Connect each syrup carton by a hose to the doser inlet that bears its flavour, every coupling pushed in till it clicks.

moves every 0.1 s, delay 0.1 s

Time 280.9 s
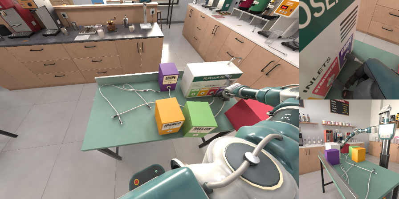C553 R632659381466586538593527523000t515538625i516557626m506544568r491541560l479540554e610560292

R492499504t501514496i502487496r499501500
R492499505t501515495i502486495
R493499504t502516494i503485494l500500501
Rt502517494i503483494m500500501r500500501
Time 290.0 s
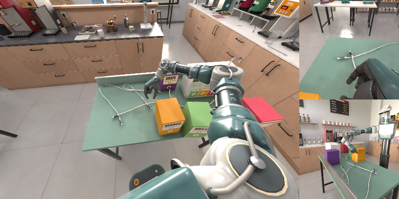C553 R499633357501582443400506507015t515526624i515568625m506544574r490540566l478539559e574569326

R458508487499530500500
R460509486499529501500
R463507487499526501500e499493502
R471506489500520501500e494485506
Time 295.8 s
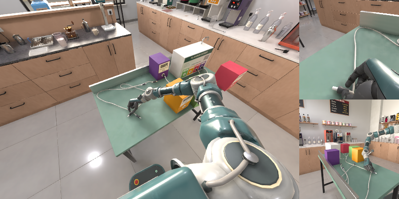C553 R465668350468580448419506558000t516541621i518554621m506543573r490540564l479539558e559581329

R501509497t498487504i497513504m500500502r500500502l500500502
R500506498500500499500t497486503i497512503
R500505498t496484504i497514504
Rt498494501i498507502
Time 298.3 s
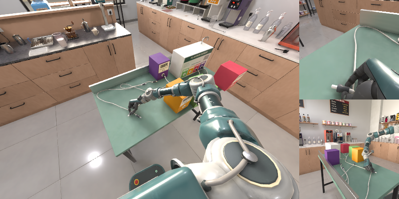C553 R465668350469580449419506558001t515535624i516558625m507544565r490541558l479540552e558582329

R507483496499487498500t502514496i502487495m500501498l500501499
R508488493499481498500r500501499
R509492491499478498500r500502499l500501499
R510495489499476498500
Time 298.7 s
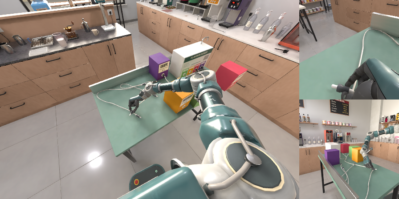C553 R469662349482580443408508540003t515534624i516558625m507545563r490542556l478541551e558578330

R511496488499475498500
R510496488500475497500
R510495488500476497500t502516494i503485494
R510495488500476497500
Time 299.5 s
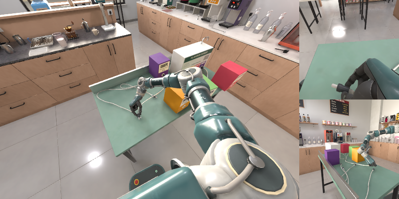C553 R480659340529579446405516471002t515534624i516558625m507545562r490543556l478542551e545577333

R512498498501475497500t503528488i505474488
R512499503502475498500t504530487i506471486
R512500507502476498500i505471485
R514500508502476498500t504530486
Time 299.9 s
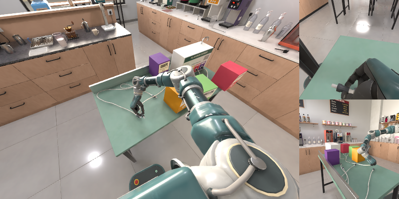C553 R486658341548579462422520441002t516535624i516558625m507545562r490543556l478542551e536576334

R514499508502475498500t502523491i504478491
R514499509503475499500t502520492i503481492
R514500508503475499500t502515495i503485495
R515500508503475499500t501514496i502486495
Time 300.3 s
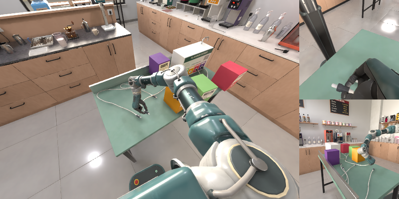C553 R493658346560579484447523418002t516535624i516558625m507545562r490543556l478542551e529575334

R514499510503476499500t502516495i503485494
R513499514503476500500t501514496i502486495
R510499521504476500500t501515495
R507499530505475500500
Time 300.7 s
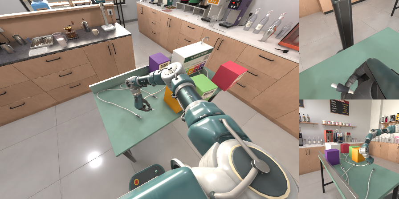C553 R498658353562578509479527406003t516534625i516558625m507545562r490543556l478542551e527572334

R504498539505476500500
R503498544505476500500
R503498545506476501500t501518494i503483494
R503497546506475502500t502521492i504480492
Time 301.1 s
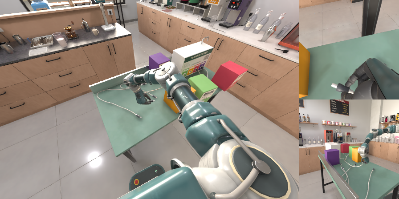C553 R500657371554577534512534407003t516534625i516559625m507545562r490543556l478542551e520571333

R503497547506475502500t502524490i504477490
R503497546505476502500t503526489i504474488e494508497
R503498544505477503500t504528487i502471485e500511498
R504498541504479503500t507529487i503470484e502510497
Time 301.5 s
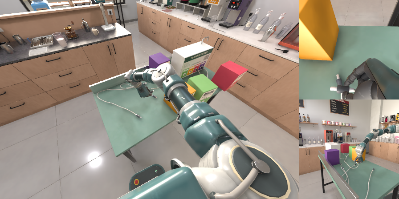C553 R501656391536575556541541418001t513536624i518558626m507545562r490543556l478542551e517572332

R503498531504484503500e500506499
R502499520503489502500i505471485
R500499509502494501500t507527488i505474487
R500499502t505519493i503482493
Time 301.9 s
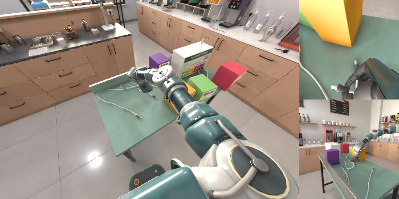C553 R501656404521573565556545431002t514535624i516558625m507545562r490543556l478542551e518574332

Rt504514495i502487495
R500499498500500500500
hold
R500499497t501514495
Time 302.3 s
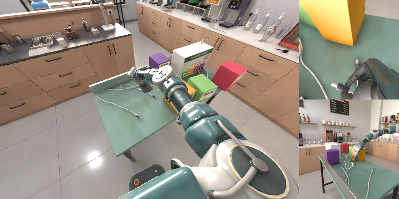C553 R501656405521573565556546431002t517534624i516559625m507545562r490543556l478542551e518575332

hold
hold
hold
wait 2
R500499497
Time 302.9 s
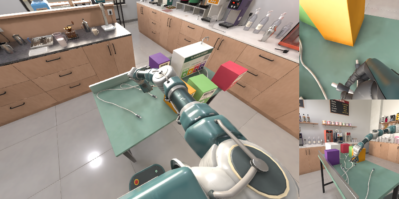C553 R501656404521573565556546431003t517534624i516559625m507545562r490543556l478542551e518574332

hold
hold
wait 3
B500498500
B500493499
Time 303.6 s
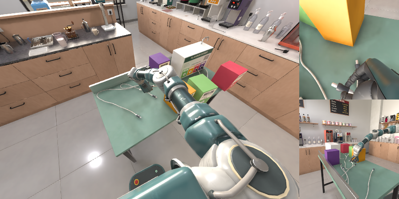C553 R501656404521573565556546431003t517534624i516559625m507545562r490543556l478542551e518574332

B501485498
B501477497
Rt500514495 B501469495
B501462494
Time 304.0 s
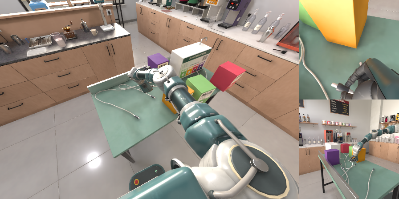C553 R502656404521573565556546431003t517534624i516559625m507545562r490543556l478542551e519574332

B502456494
B502452494
B502449493
B502447492
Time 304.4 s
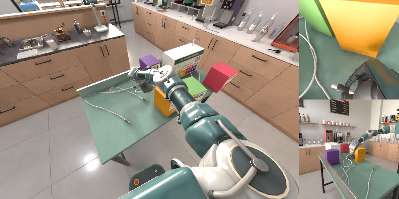C553 R502656404521573565556546431003t515534624i516559625m507545562r490543556l478542551e519574332

B502445492
B502445492
B502446493
B502449493
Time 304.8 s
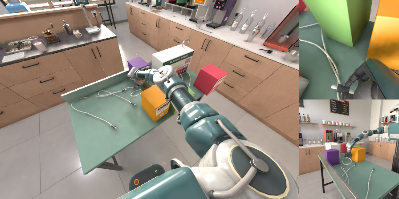C553 R501656404521573565556546431002t515534624i516559625m507545562r490543556l478542551e518574332

B501453493
B501458494
B501463495
B501469496
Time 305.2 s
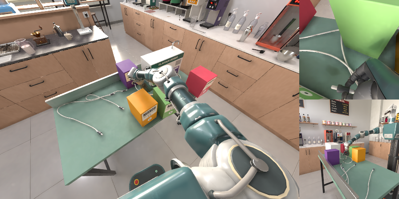C553 R501656404521573565556546431002t514534624i516559625m507545562r490543556l478542551e517574332

B501476497
B501484498
Rt504514496 B501493499
hold
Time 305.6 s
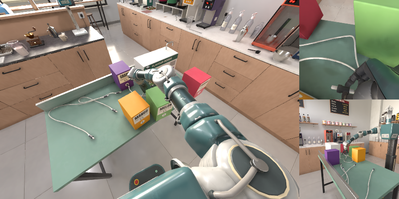C553 R500656404520573565556546431002t514534624i516559625m507545562r490543556l478542551e517574332

hold
hold
hold
hold
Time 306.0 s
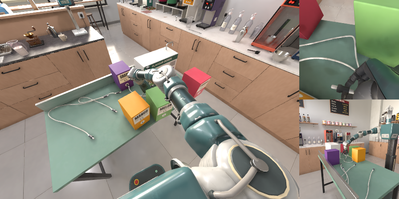C553 R501656404521573565557546431003t515534624i516559625m507545562r490543556l478542551e518574332

hold
hold
hold
R508497500500498500500
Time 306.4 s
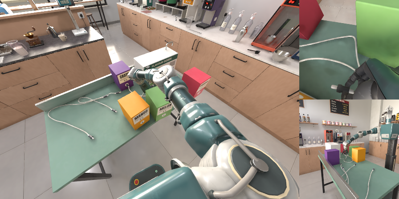C553 R501656404521573565556546431003t515534624i516559625m507545562r490543556l478542551e518574332

R519496504500496500500
R534494510500494501500t504516495i503485495
R545493514500491501500t503514495i502486495
R553490517501489501500t503516495i502485494
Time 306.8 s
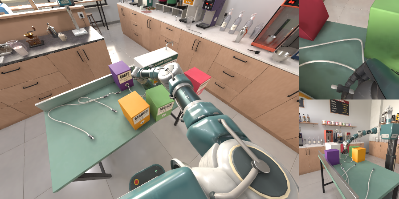C553 R508655406517573566560546434002t515534624i516559625m507545562r490543556l478542551e526571334

R555491516501488501500t503514496i502486495
R553492509501489502500
R550494499501489502500e556492493
R546496483502489502500
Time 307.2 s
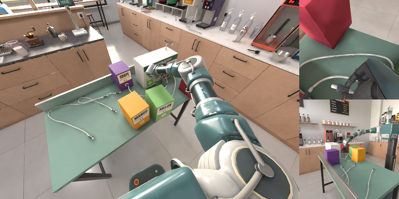C553 R530652413505573568568547445002t515534624i516559625m507545562r490543556l478542551e546565335

R542500468503490503500
R538502456503491504500e567494473
R536503452503491504500e565499466
R536504451503490504500e561498461
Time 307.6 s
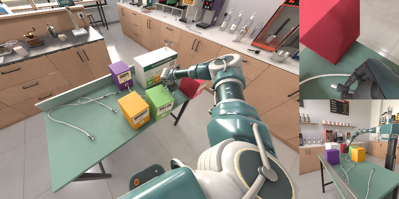C553 R548652403492571570574552457002t516534625i516559625m507545562r490543556l478542551e574560327

R536505451502490505500e556501456
R536505451502490505500e553502451
R538503453503490504500t500514495
R538504459502488504500
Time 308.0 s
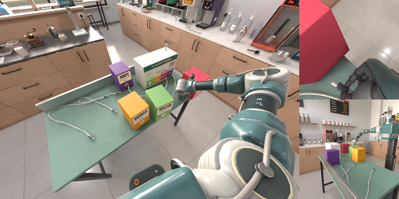C553 R562655383478567571576558469003t518534625i516559625m507545562r490543556l478542551e598561310

R541504466502485504500
R544504476501482504500
R546504484501480504500t500516494i502484494
R543504491501481503500
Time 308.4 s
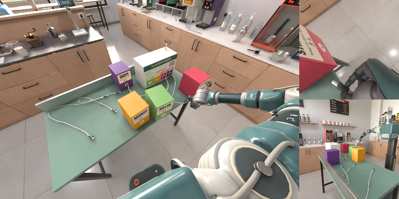C553 R579656369460564566577563486003t518534624i516559625m507545562r490543556l478542551e613559288

R539504493501482502500t500519493i503481493
R533503496500483501500t499514495i502486495
R527501500501485500500
R521501503501486499500e498496507
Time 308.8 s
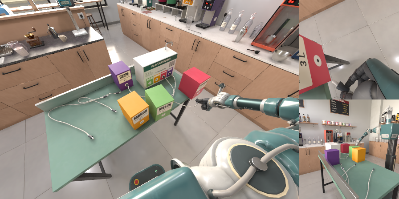C553 R595658366442561553575566506002t518534624i516558626m507545562r490543556l478542551e616556279

R518501504501486497500
R518502509502484495500
R517502514503482493500
R517501518504481492500
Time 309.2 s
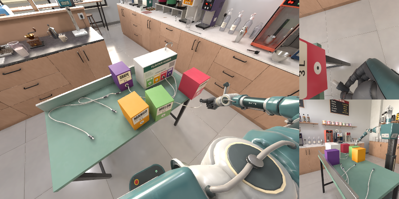C553 R604660369434563542574563523002t517534624i516558625m507545562r490543556l478542551e615557282

R516500520504480492500e490510523
R513499517505482493500t498514496e490510521
R509499512504487495500e491508517
R504498505503493497500e493504511
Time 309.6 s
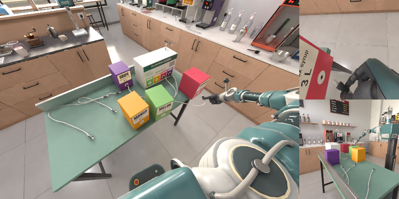C553 R611660376432568528572553545002t517534624i516558625m507545562r490543556l478542551e612560289

Re497503505
R498497498
hold
hold
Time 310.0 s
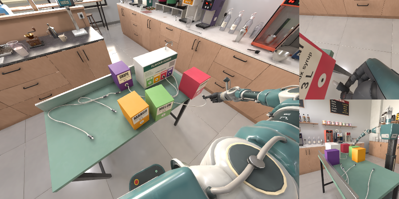C553 R613660378432569525570550551003t517534625i516558625m507545562r490543556l478542551e611560292

hold
hold
R497497498t498515495
hold
R498497498500499500500
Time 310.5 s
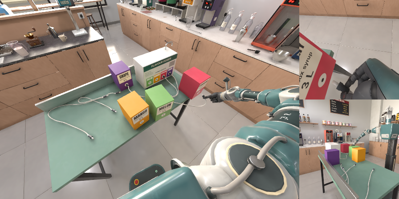C553 R612660378432569525570550551003t516534625i516558625m507545562r490543556l478542551e611560291

R498497498
hold
R498497499
R498498500500498500500
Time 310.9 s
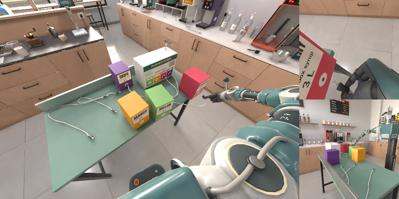C553 R612660378432569525569550552002t516534625i516558625m507545562r490543556l478542551e611560291

R498499502500496500500
R497499505500492500500
R497499508501490500500
R496499507501491500500
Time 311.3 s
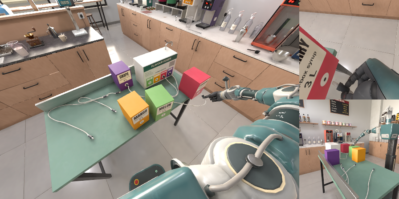C553 R612660380430569519565550557002t516534625i516558625m507545562r490543556l478542551e609561294

R497499504500494500500
R498498501500497500500
hold
hold
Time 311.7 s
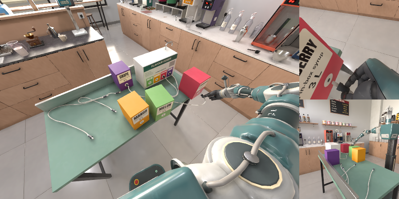C553 R611660382429569514561550562002t516534625i516558625m507545562r490543556l478542551e607564298

hold
hold
R499499498
R500499498
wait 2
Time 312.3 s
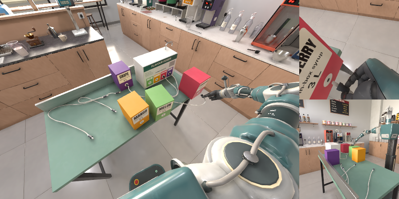C553 R611660382429569514561550562002t516534625i516558625m507545562r490543556l478542551e606564298

hold
R497499501
R495500504
R494500504
R495499503
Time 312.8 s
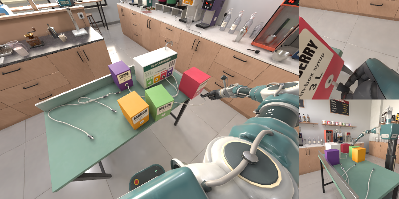C553 R610661383429569514561550562002t515534625i516558625m507545562r490543556l478542551e606564299

R496498502
R496498501e498506502
R497498500
hold
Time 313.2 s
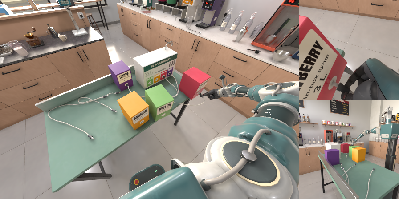C553 R609661385429569514561550562002t515534625i516558625m507545562r490543556l478542551e605565300

hold
hold
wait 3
R498497499
hold
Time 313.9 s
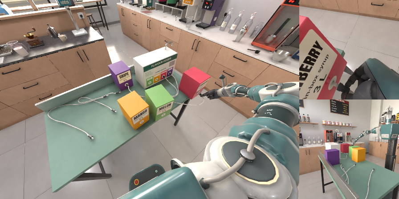C553 R609661385429569514561550562002t515534625i516558625m507545562r490543556l478542551e605565300

hold
hold
R497498500
R496498500
R496498500t501516494i503484494
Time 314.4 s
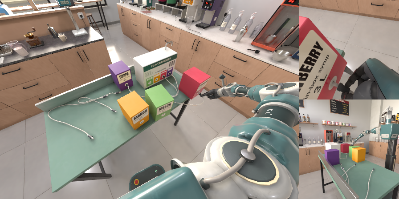C553 R609661385429569514561550562002t515534624i516559625m507545562r490543556l478542551e605565300

Rt501519493i503481492
Rt502522492i504478491
Rt503524490i505475489
R498497499t503529487i505472486
R500498496t504530486i506470485
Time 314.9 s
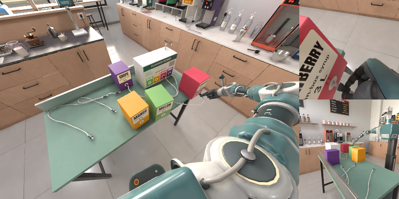C553 R608661385429569514561550562002t514535624i516558625m507545562r490543556l478542551e605565300

R502498493
R503498491
R504498491t502526489i505473487
R503499493t501518493i503481492
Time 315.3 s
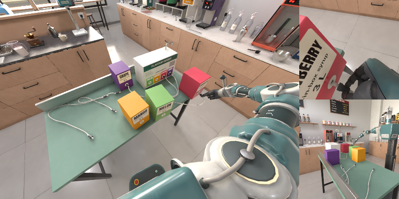C553 R610661383429569515561550562001t515536624i516558625m507545562r490543556l478542551e606565299

Rt501513496i503486495
hold
hold
hold
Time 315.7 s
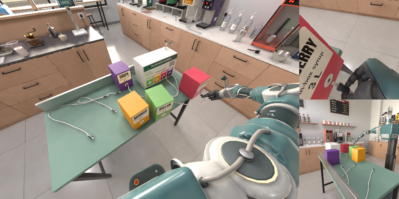C553 R611661382429569514561550562002t515534624i517558626m507545562r490543556l478542551e606565298

hold
hold
hold
R498500501
R496503504
